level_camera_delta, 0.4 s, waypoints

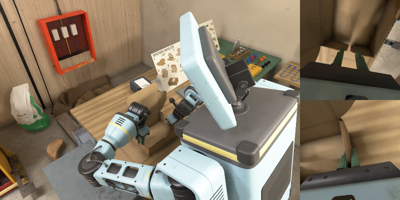R 105 867 837, -30 89 35, 75 -1 66, 8. L -67 831 681, -2 100 3, 67 3 -74, 34. Base. Camera 1760, -1 64 77, 100 1 0

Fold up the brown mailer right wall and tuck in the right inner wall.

R502522502497499503499 L500514500499500499502 B500500500
